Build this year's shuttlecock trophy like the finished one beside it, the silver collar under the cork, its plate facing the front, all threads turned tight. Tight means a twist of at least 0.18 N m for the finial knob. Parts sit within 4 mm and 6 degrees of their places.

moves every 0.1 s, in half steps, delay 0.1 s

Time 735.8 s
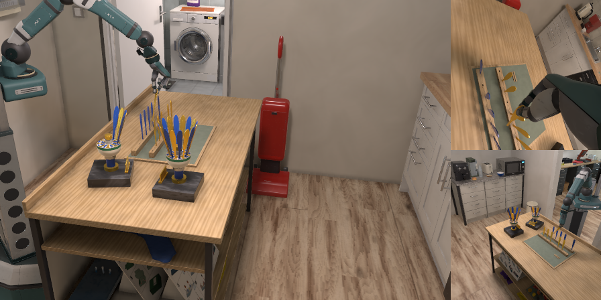C526 R428657720474593476587534535000t515538625i517550625m506544563e342554714

R474484430490470518500
R470484432491470520500
R467484432494470520500
R464484431494468520500
R462484431497468520500t502511497i500496499m500501499
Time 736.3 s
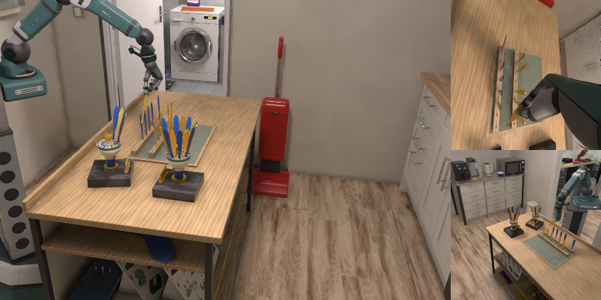C526 R420653701468585459568551553000t515538625i517550625m506544563e341553708

R460484433498470521500
R459486434501470521500
R456488434502468520500
R455486433505468520500
R452484433508470520500
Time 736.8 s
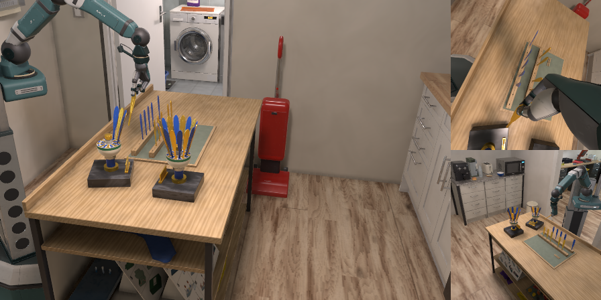C526 R409649683467579449540561569000t515540625i516552626m506545562e339552701

R455486433510470519500
R456484434511470517500
R463482436514470517500
R470480437515472516500
R478484443515474513500
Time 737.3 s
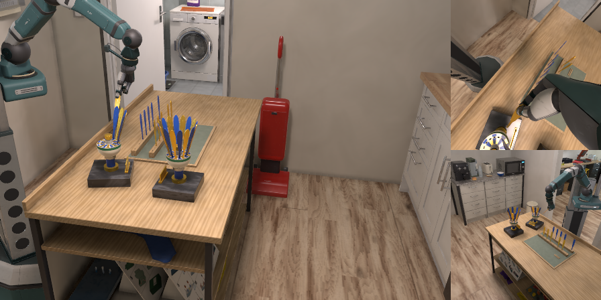C526 R397644664469579447508558581000t515540625i516552626m506545562e337552693

R490490452515476510500
R496504467510484507500
R500522486506492503500
R501526499
hold
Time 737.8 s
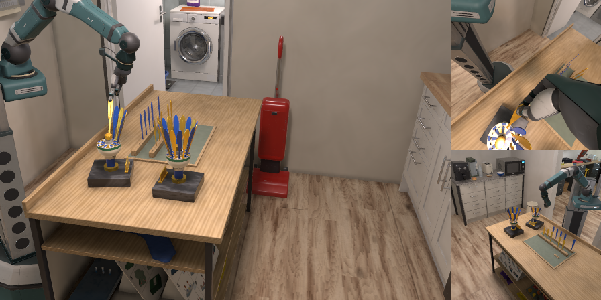C526 R393644652472582451489548587000t515540625i516552626m506545562e339556686

hold
R500500500500500500500
R500500500
R500502500
R500504497
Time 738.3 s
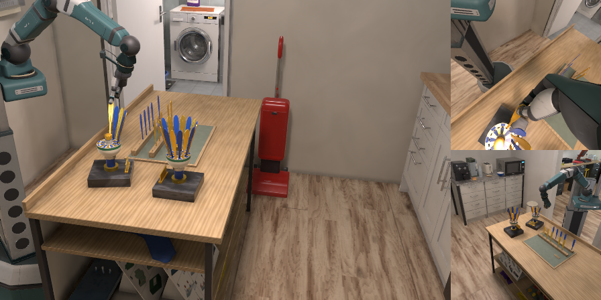C526 R394646653472582451489548587000t515540625i516552626m506545562e340557686

R500506497
R500504497
hold
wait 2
R500506500
R499512501500502500500
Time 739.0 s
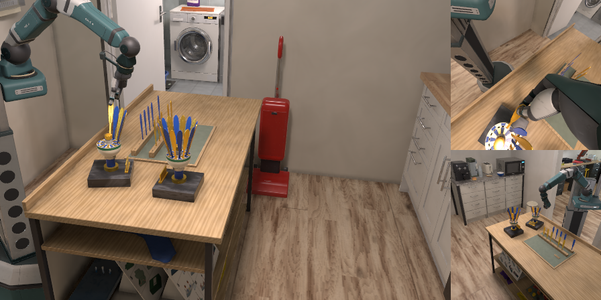C526 R394647652472582451489548587000t515540625i516552626m506545562e340557685

R499510499
R500504497
R499500490500502500500
R499498482500504500500
R499496470500506500500
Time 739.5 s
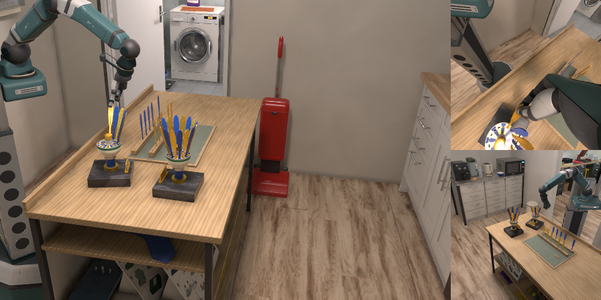C526 R393649651471582451490548587000t515540625i516552626m506545562e340558685

R499496465500506500500
R501502472500506500500
R502506482
R503504492
R501502499
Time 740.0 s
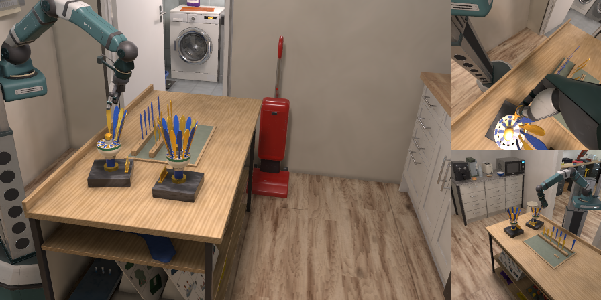C526 R393649644468582453494548587000t515540625i516552626m506545562e341561681

hold
hold
Rt502507497i501495498
Rt500502499i500498499
Rt500499500i500502500
Rt500498500i499505501
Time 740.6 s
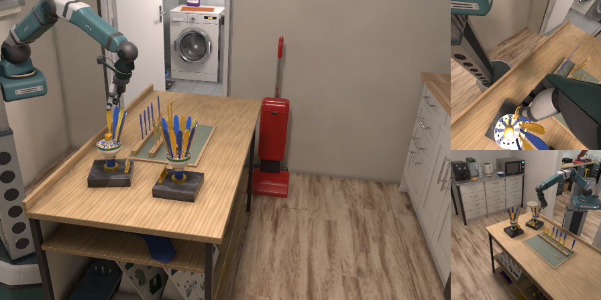C526 R393649643468582453494548587000t515538625i517551625m506545562e341561680

Rt500497500i499507501
Rt501493499i498515500m500499505
Rt501493499i498518500m500498507
Rt501497500i499510500m500499508
Rt500501500i500501499
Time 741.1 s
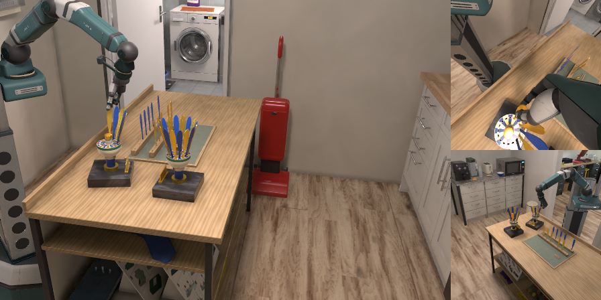C526 R393649644468582453494548587007t515531624i515562626m506544566e341561680

Ri501496499m500501503
R499498501i500496499m500500502
R498482507i500498500m500500502
R498466516m500500502
R501466530494504497500m500500502
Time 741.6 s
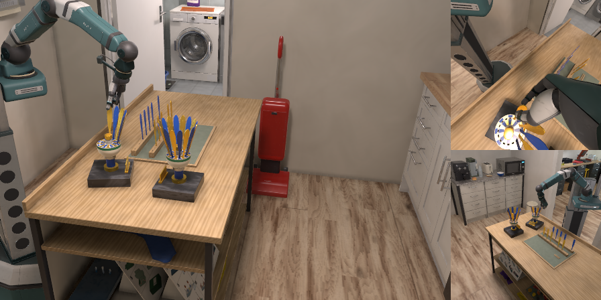C526 R393648644468582452494548587006t515532624i515562625m506544572e341560681

R505476543492510494500t500498500i500501500
R510494557487518493500i500502500
R514510564485526490500
R516518568485530487500
R517518570485532484500
